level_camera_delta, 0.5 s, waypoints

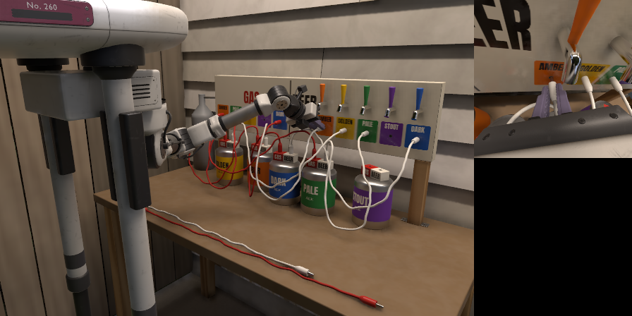R 293 247 1290, 71 53 47, 69 -37 -62, 14. Base. Camera 539, 0 27 96, 100 1 0

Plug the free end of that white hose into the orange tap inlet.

R508501509500500500487 B500500500
